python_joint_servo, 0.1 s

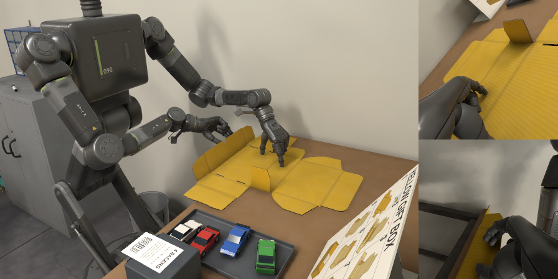R joints 30 -2 -87 90 -24 -46 -6, 336 244 848, 84 14 -53, -12 99 7, 40, tips 15 19 124, 24 74 125, 7 74 126, -10 40 67, -21 39 60. L joints 21 29 -16 88 41 -64 -14, 513 261 815, 1 -1 -100, -90 43 -1, 67, tips 15 11 122, 16 -98 126, 6 -43 75, -10 -40 66, -21 -39 60. Torso joints 356. Base. Camera 970 -730 1390, -54 73 -41, 82 57 -5
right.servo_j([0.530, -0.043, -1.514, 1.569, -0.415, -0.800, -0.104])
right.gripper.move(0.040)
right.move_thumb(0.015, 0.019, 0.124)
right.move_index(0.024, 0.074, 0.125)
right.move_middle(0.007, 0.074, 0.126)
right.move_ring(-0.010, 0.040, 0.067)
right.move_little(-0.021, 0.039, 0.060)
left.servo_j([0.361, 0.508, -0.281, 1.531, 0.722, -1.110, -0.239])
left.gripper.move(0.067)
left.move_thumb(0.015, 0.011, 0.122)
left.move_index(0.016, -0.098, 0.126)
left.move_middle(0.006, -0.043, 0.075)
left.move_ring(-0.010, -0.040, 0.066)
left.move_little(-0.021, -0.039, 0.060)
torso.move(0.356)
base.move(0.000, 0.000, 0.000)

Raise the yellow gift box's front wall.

right.servo_j([0.589, -0.048, -1.485, 1.517, -0.357, -0.751, -0.107])
right.move_middle(0.006, 0.074, 0.126)
right.move_ring(-0.010, 0.040, 0.066)
right.move_little(-0.021, 0.039, 0.059)
left.servo_j([0.337, 0.504, -0.278, 1.522, 0.722, -1.074, -0.252])
left.gripper.move(0.051)
left.move_thumb(0.015, 0.007, 0.123)
left.move_index(0.016, -0.095, 0.126)
left.move_middle(0.006, -0.044, 0.075)
left.move_little(-0.021, -0.039, 0.061)
